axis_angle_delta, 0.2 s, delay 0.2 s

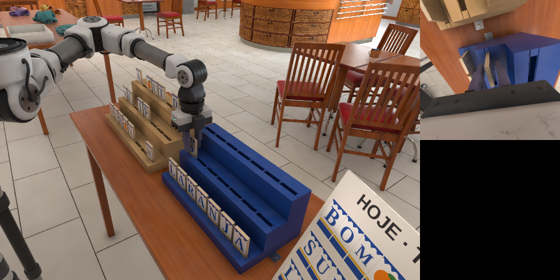R 649 -85 122, 0 0 -100, 100 0 0, 26. Base. Camera 269 -709 592, 49 69 -52, 82 -57 2

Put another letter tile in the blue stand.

position: 0.1 0.3 6.8; rotation: 0.76 -0.31 0.57 0.1
